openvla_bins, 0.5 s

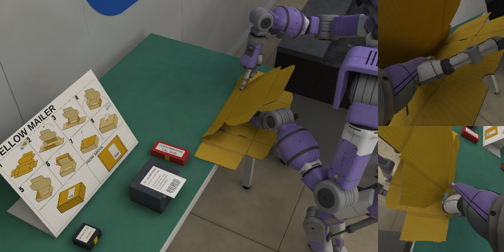R 265 -211 1601, 32 42 85, -63 76 -14, 0, tips 26 84 87, 24 147 93, 5 40 64, -10 38 58. L 225 15 1516, -11 59 80, 54 71 -45, 96, tips 122 -1 31, 28 -145 95, 5 -157 98, -18 -147 96. Base. Camera 1821, -1 -72 -69

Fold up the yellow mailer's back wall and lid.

100 107 145 86 85 138 0 128 128 128 125 121 136 128 128 128 128 128 128 128 128 128 128 128 128 255 128 128 128 125 128 127 126 130 130 126 126 125 128 128 128
